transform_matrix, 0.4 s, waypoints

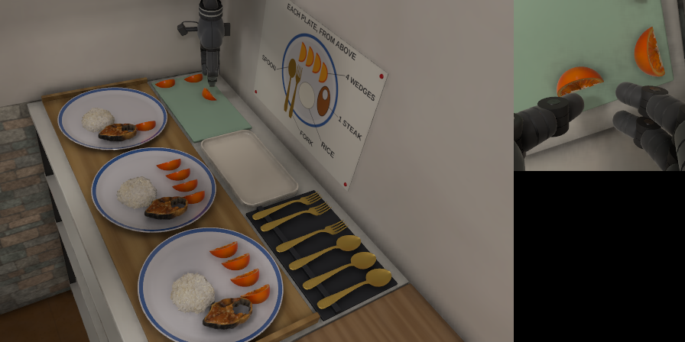R 980 -195 65, 11 0 -99, 76 64 8, 28, tips 0 -26 176, 15 25 178, -15 25 178. Base. Camera -2 -874 771, 67 34 -66, 54 -84 12
matrix: -0.641 0.760 0.106 0.980 0.764 0.645 -0.005 -0.195 -0.072 0.078 -0.994 0.065; gripper: 0.028; thumb: 0.000 -0.026 0.176; index: 0.015 0.025 0.178; middle: -0.015 0.025 0.178
base: 0.000 0.000 0.000

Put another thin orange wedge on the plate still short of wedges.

matrix: -0.045 0.998 0.035 0.964 0.999 0.046 -0.030 -0.203 -0.031 0.034 -0.999 0.064; gripper: 0.029; index: 0.015 0.024 0.178; middle: -0.015 0.024 0.178
